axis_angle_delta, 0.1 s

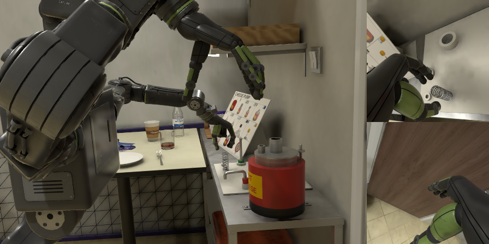R 378 -208 425, 0 0 -100, 100 0 0, 96, tips 15 -12 123, 21 106 124, 4 106 125, -13 107 122, -28 104 102. L 405 587 116, 0 0 -100, -88 -48 0, 42, tips 15 -19 124, 24 -75 125, 6 -76 125, -10 -41 66, -21 -39 60. Base. Camera 356 -836 501, -7 98 -19, 100 6 -6

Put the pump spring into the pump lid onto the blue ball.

right position: 0.0 -0.1 0.0; rotation: 0.98 -0.18 0.02 0.1
left position: -0.1 0.1 -0.2; rotation: 0.90 -0.21 -0.38 0.2; gripper: 4.2; thumb: 0.0 0.0 0.0; index: 0.0 0.0 0.0; middle: 0.0 0.0 0.0; ring: 0.0 0.0 0.0; little: 0.0 0.0 0.0
base: 0.0 0.0 0.0
